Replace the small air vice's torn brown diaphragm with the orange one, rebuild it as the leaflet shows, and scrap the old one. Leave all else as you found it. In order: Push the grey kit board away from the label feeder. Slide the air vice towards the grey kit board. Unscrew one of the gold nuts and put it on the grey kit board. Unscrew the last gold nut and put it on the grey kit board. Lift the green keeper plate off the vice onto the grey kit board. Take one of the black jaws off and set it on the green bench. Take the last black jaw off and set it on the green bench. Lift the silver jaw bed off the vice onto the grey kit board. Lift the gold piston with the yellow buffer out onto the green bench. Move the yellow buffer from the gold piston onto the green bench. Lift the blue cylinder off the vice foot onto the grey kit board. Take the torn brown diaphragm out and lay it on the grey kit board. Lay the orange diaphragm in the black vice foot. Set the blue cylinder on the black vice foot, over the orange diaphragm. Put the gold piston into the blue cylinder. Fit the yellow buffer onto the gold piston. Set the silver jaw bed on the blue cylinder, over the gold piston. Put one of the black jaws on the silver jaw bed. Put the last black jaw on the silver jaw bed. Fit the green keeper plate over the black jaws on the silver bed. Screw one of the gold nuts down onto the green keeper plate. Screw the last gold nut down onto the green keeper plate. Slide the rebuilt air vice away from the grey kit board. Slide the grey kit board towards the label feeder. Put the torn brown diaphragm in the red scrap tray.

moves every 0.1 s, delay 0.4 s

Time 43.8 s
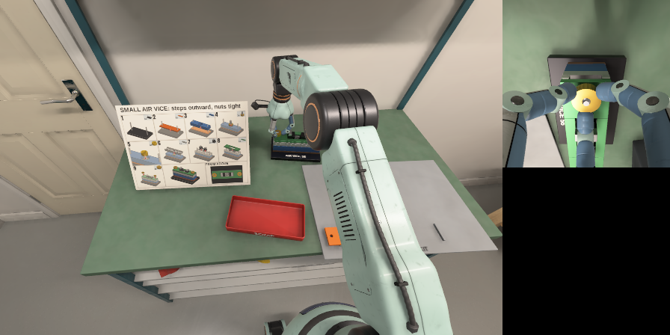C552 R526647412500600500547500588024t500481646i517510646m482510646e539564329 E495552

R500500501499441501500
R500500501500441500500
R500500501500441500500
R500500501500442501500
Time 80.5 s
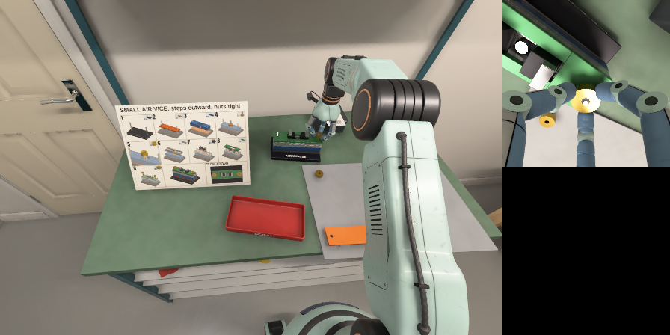C552 R566647409501600500599499516024t500480646i517509646m482510647e559558327 E495552

R500500500500441500500
R500499500500442500500
R501499500499442501500
R501499500499441501500
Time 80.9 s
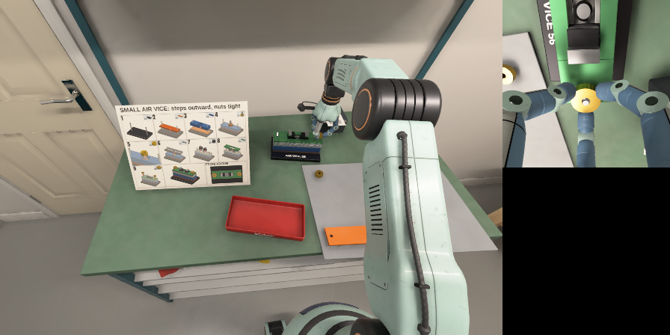C552 R566647409500600500548500587024t500480646i517509646m482510647e559558326 E495552

R500499500500442500500
R500499500500442500500
R500499500500441501500
R500500500500441501500
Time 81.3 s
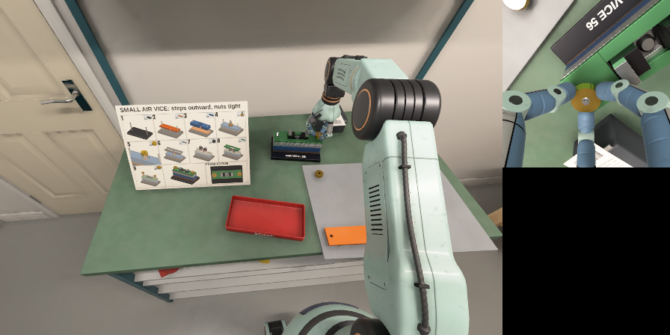C552 R566647409500600500462500592024t500480646i517509646m483510647e559558327 E495552

R500499500500442500500
R500499500500442500500
R500499500500441500500
R500499500500442500500
